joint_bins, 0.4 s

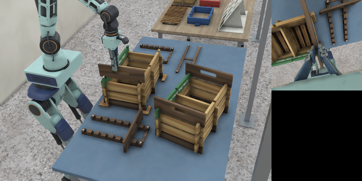R joints -32 7 -37 115 4 60 -8, 415 -21 1073, -1 -1 -100, 2 -100 1, 11. Torso joints 373. Base. Camera 1044 -1219 1944, -32 72 -61, 93 35 -7

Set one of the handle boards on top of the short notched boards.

130 135 130 135 132 117 125 1 128 128 128 128
